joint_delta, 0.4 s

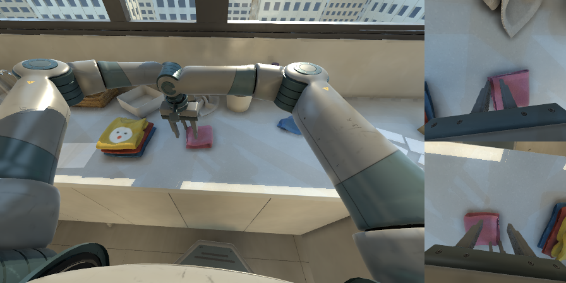R joints 95 -4 -91 87 87 -89 91, 558 164 82, 14 0 -99, -1 100 0, 69. L joints 97 34 -105 84 109 -76 -125, 663 181 39, -11 -18 -98, 17 -97 16, 25. Torso joints 667. Base. Head 6 48. Camera 136 10 520, 67 7 -74, 10 -99 0

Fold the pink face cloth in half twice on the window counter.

L484505502503489517497496 B500500500
